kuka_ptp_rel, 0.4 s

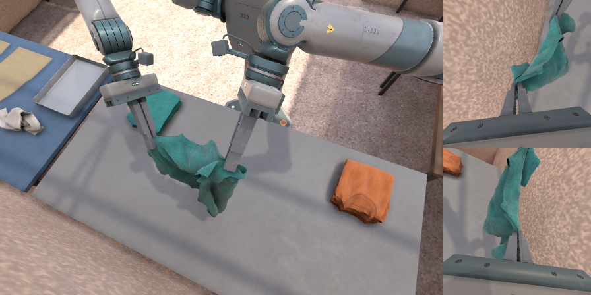R joints 138 36 -126 103 109 -35 -18, 704 -99 447, 56 47 -68, 83 -31 47, 3. L joints 126 31 -90 96 83 -82 -5, 712 125 547, 71 -7 -70, -68 -34 -65, 5. Torso joints 694. Base. Camera 855 193 979, -35 -21 -91, -39 92 -6

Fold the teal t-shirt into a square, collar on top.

R: PTP_REL {A1 2.73, A2 -1.68, A3 1.47, A4 -2.09, A5 -1.75, A6 -7.57, A7 -1.18}
R: GRIP(4.1)
L: PTP_REL {A1 -0.49, A2 1.00, A3 0.84, A4 -0.03, A5 1.47, A6 0.96, A7 -4.87}
L: GRIP(7.2)
